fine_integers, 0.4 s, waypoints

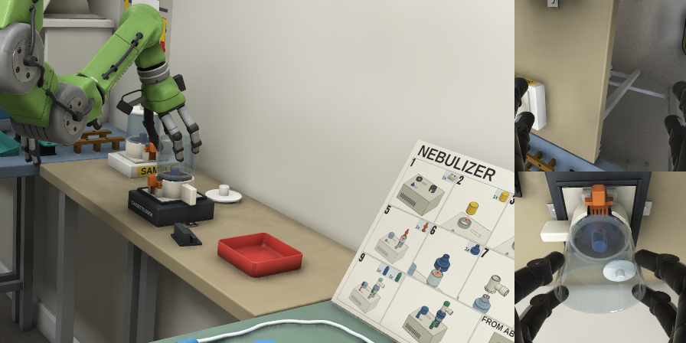R 497 -57 143, 37 -5 -93, 14 99 0, 63, tips 19 -40 146, 18 39 146, -18 39 146, -18 -40 146. L 363 146 121, 42 -8 -91, -91 5 -42, 126, tips 18 74 147, 18 -74 147, -18 -74 147, -18 74 147. Base. Camera -558 -1338 579, 68 68 -28, 72 -69 9
49729,-5719,14345,1973,27489,-360,6283,1868,-3957,14584,1842,3925,14631,-1842,3929,14625,-1842,-4010,14606,36333,14560,12146,-19365,20751,-5107,12610,1842,7398,14658,1842,-7405,14655,-1842,-7404,14655,-1842,7405,14655,0,0,0

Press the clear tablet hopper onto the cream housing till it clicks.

49634,-5661,13546,1980,27481,-296,4819,1821,-1070,13886,2042,-276,13232,-1642,-169,13324,-1642,192,13304,36318,14554,12148,-19369,20752,-5113,12610,1842,7402,14657,1842,-7410,14652,-1842,-7410,14652,-1842,7410,14652,-6,9,1
